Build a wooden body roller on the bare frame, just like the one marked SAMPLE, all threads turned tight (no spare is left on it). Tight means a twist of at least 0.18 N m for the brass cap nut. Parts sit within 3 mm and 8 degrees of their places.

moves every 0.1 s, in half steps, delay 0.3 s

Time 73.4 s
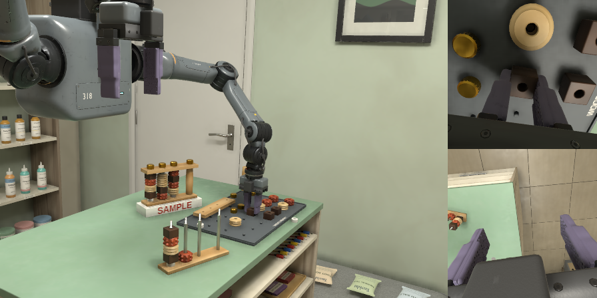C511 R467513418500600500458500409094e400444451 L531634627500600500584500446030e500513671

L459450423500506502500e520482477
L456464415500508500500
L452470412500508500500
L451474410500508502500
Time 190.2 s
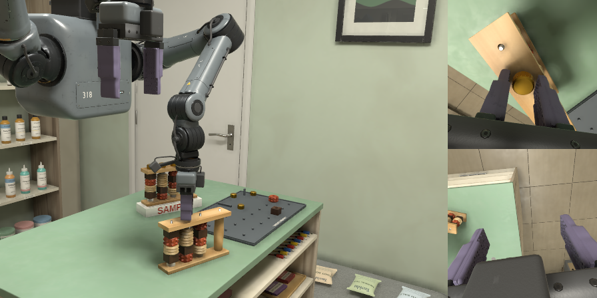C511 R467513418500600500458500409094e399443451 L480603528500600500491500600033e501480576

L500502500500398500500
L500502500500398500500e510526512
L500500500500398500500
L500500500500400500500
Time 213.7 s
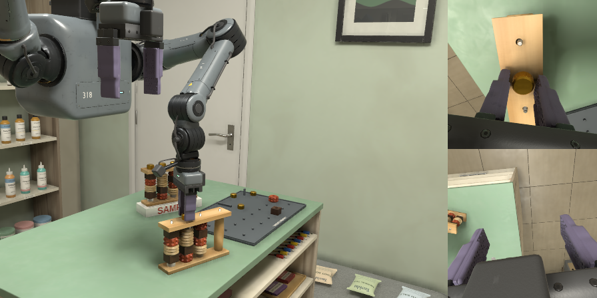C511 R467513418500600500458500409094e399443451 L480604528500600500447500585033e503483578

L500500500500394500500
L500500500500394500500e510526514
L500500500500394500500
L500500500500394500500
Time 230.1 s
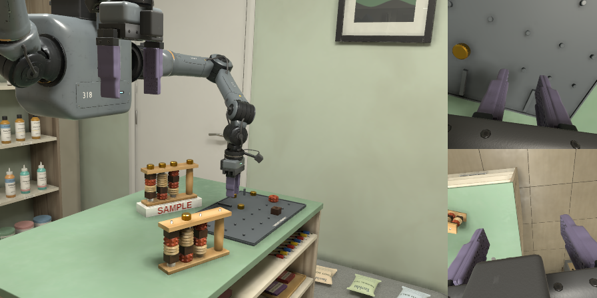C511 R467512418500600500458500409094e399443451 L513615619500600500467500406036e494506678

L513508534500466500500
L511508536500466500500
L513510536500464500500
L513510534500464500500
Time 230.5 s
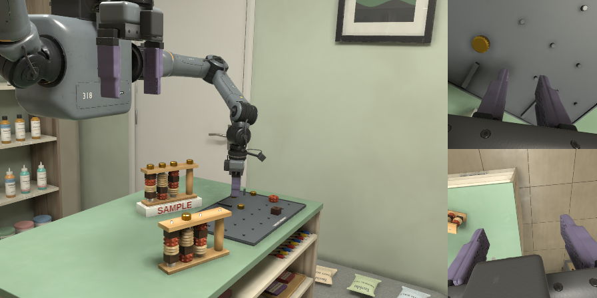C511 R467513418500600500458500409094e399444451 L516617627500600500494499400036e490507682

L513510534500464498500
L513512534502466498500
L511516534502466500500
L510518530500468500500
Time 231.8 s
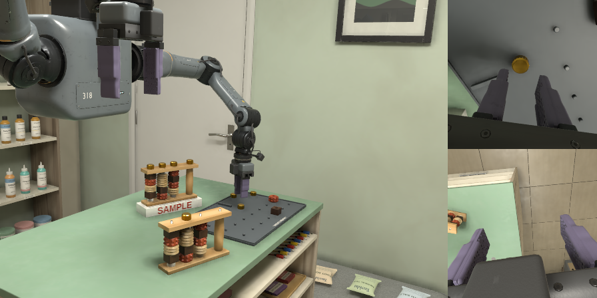C511 R467513418500600500458500409094e399444451 L521623642500600500545500411036e484509687

L500500500
hold
L500504500
L500520498
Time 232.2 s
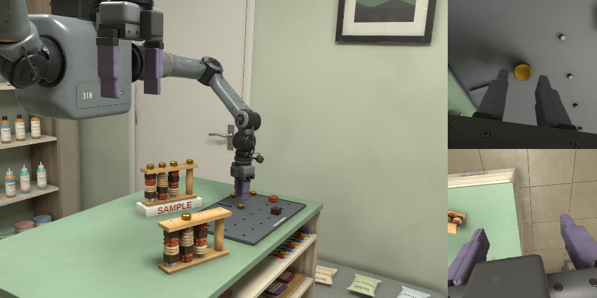C511 R467513418500600500458500409094e399444451 L522626644500600500550500413036e485509687

L500538498e518504485
L498542500
L500536500
L500522500
hold
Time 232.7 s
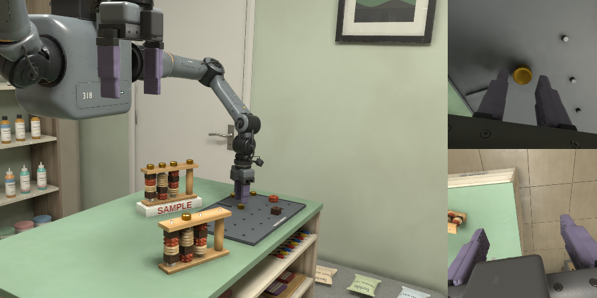C511 R467513418500600500458500409094e399443451 L522631643500600500550500413036e487510685

hold
L500500500500500500464
hold
hold
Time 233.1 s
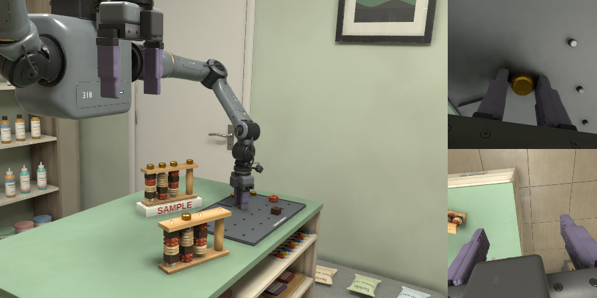C511 R467513418500600500458500409094e399443451 L522636643500600500550500413036e489512683

hold
hold
hold
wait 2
L500470498
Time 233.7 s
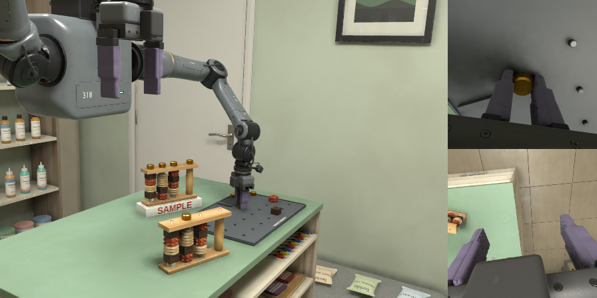C511 R467513418500600500458500409094e399443451 L522636643500600500550500413025e489512683

L497442492500496500500
L491432468500486500500
L481438437500476500500
L476452416500468500500
L473464407500464502500
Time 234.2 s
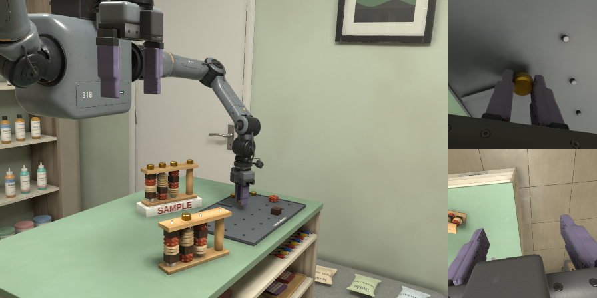C511 R467513418500600500458500409094e399443451 L522629642500600500551500414025e487510685

L472472405500464502500e550498451
L474476405500464500500
L474476405500462500500
L472476405500462502500
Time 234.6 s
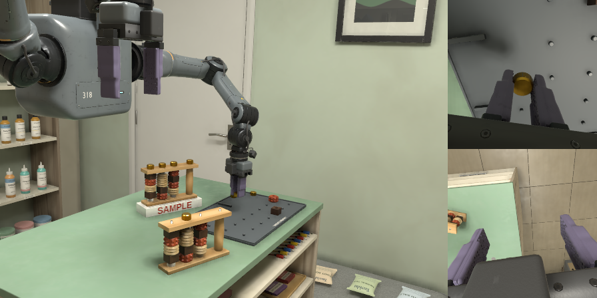C511 R467513418500600500458500409094e399443451 L517618626500600500569500428025e490509682

L474476405500464500500
L473474407500464500500e546500420
L471476407500462500500e545494416
L472476405500462500500
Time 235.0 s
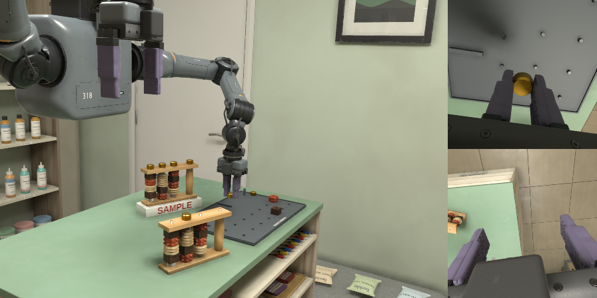C511 R467513418500600500458500409094e400444451 L511613607500600500585500447025e502509669

L472476405500464502500
L474474405500464502500e529482399
L473476407500462500500e524472394
L474474405500462500500e516466393
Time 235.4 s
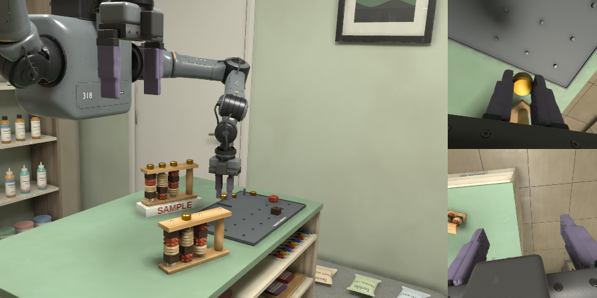C511 R467513418500600500458500409094e400444451 L504607583501600500597499476025e511509650

Re499500496 L472476405500464500500e507474396
Re498504498 L472478401498468500500e499474395
L470484401498474500500e493476398
L473490407500480500500e486488403
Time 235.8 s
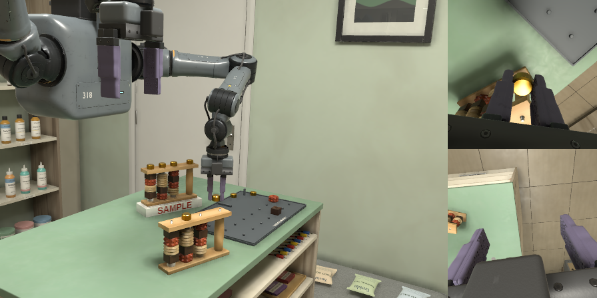C511 R467513418500600500458500409094e399443451 L498601562500600500600500505025e517504626

L479496426e485500425
L485500449500496500500e487506450
L494502475e495502477
hold
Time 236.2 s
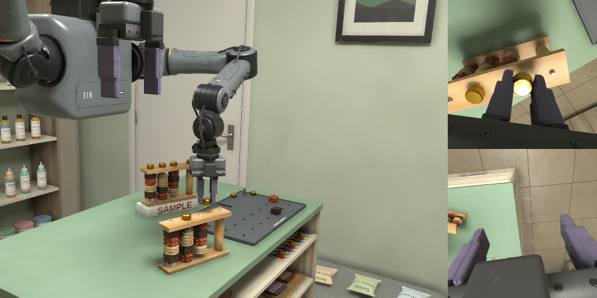C511 R467513418500600500458500409094e399444450 L492598541500600500597500525025e515499603

L500500500
hold
L500500502
L499506510
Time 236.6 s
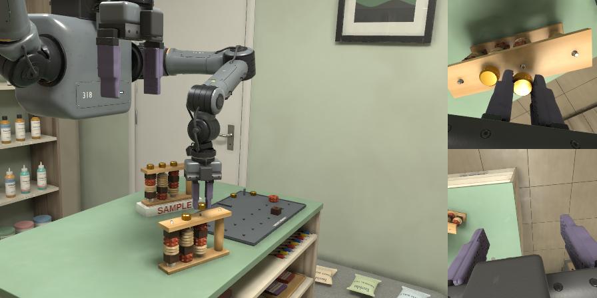C511 R467513418500600500458500409094e399444450 L490598534500600500596500527025e513500596

L496514516
L496518512
L499516506
L500510500
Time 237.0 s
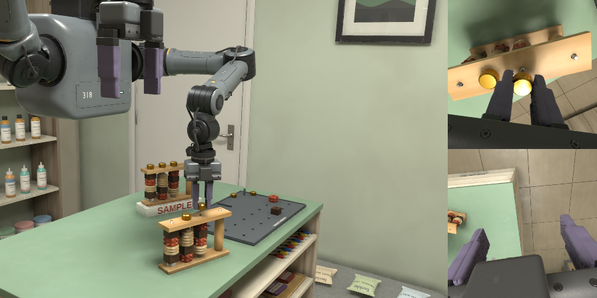C511 R467513418500600500458500409094e399444450 L489599534500600500596500527025e513500597

hold
hold
L500498500
hold
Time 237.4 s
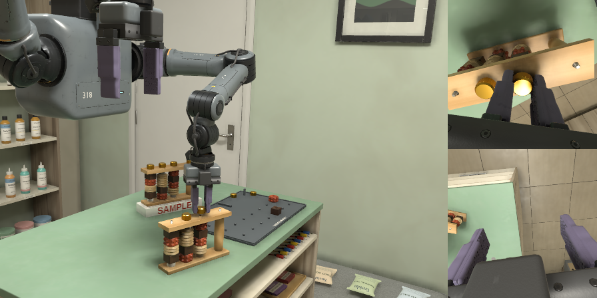C511 R467513418500600500458500409094e399444450 L489602536500600500596500527025e514502598

hold
L500502500
L500506500
L500510500
L500510500
L500508500
L500500500
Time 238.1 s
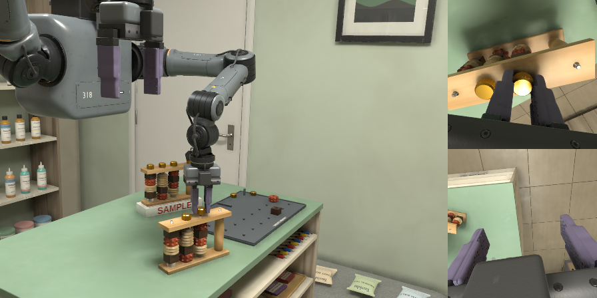C511 R467513418500600500458500409094e399444450 L489603536500600500596500527025e514503597

hold
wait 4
L500500500500516500500
L500502500500538500500
L500502500500568500500
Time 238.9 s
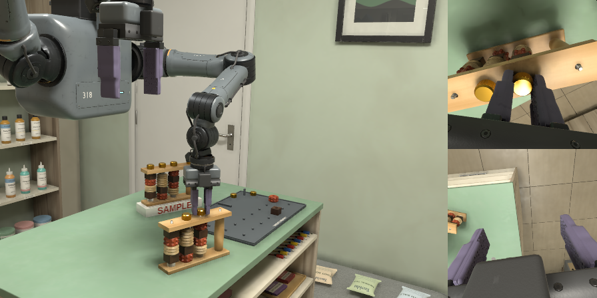C511 R467513418500600500458500409094e399444450 L489603536500600500596500527025e514503597

L500502500500594500500e499474492
L500502500500604500500
L500502500500606500500
L500502500500608500500e494472487
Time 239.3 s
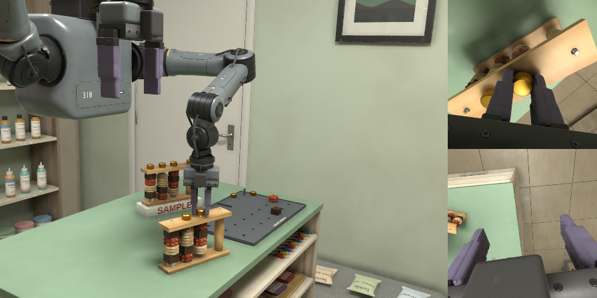C511 R467513418500600500458500409094e399444450 L489603536500600500599500488025e513502597

L500502500500608500500
L500502500500608500500
L500502500500608500500e492470487
L500502500500606500500
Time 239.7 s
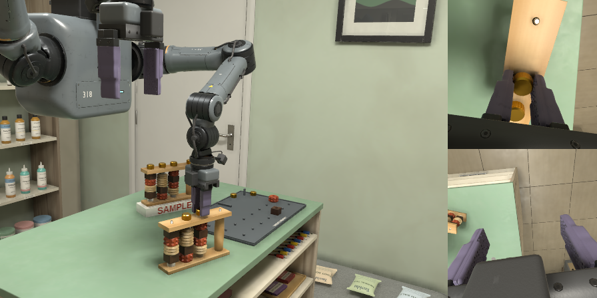C511 R467513418500600500458500409094e399444450 L489603536500600500558500419025e512496594

L500502500500606500500
L500500500500608500500e487470480
L500500500500608500500
L500500500500606500500
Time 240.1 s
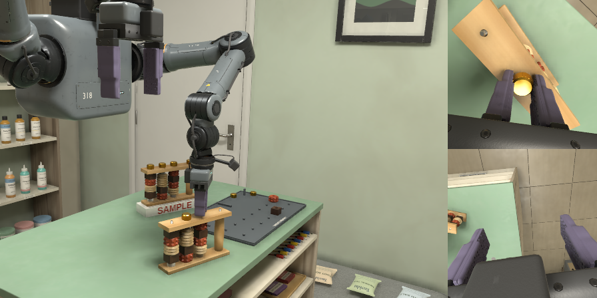C511 R467513418500600500458500409094e399444451 L489603536500600500480500402025e510489591

L500500500500608500500e495490493
L500500500500608500500
L500500500500606500500e500498500
L500500500500606500500
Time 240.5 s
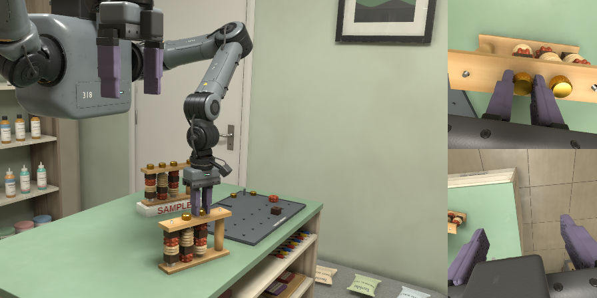C511 R467513418500600500458500409094e399444450 L489603536500600500420500440025e508483587

L500500500500608500500e500502500
L500500500500608500500e505508507
L500500500500608502500e502502502
L500500500500606502500e500500500
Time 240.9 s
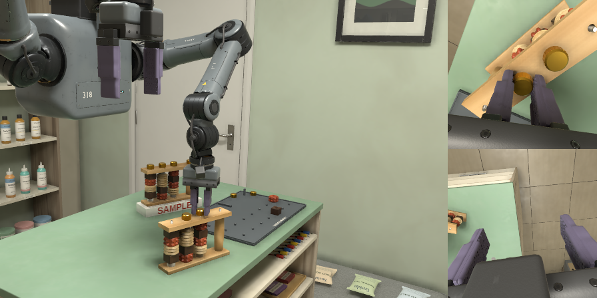C511 R467513418500600500458500409094e399444450 L489603536500600500404500528025e507482586

L500500500500606500500e498498498
L500500500500608500500
L500500500500600500500
L502500500500560500500
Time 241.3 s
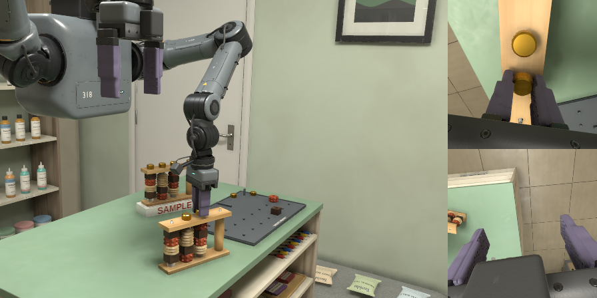C511 R467513418500600500458500409094e399444450 L489603536500600500455500589025e507483587

L502500500500520500500
hold
hold
L500500500500500500510
